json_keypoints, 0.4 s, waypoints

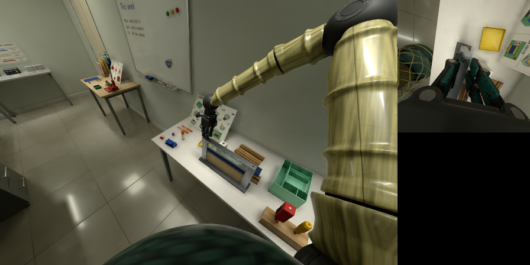R 738 -150 261, 5 4 -100, 64 -77 0, 21. Base. Camera 134 -12 824, 74 -10 -66, -14 -99 0
{"arm": {"points": [731.4, -154.5, 380.4, 724.5, -134.1, 260.6, 750.8, -165.7, 260.8]}, "base": [0.0, 0.0, 0.000]}

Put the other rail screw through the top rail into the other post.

{"arm": {"points": [825.8, -227.1, 438.0, 814.3, -209.6, 318.1, 842.7, -239.4, 318.1]}}
